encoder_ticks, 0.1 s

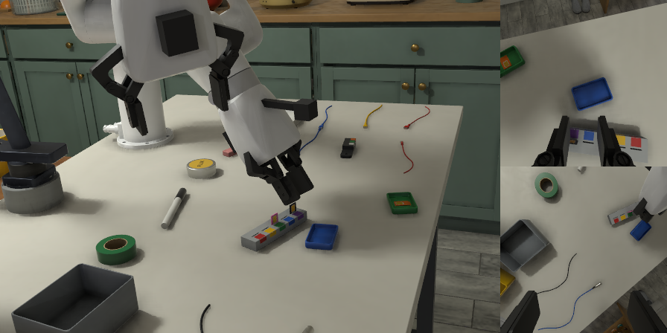R joints 43 -26 -27 136 -5 65 -111, 412 -227 1076, 1 14 -99, 75 65 10, 89. L joints 83 25 -44 135 -24 -3 51, 483 -21 897, 53 -16 -84, -32 -95 -2, 30. Camera 697 -842 1276, -30 88 -38, 95 29 -7
2540,1752,1738,3590,1994,2788,784,89,2996,2335,1545,3580,1780,2009,2634,30

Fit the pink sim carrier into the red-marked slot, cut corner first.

2540,1753,1738,3590,1994,2789,784,89,2897,2291,1666,3584,1771,2027,2574,30
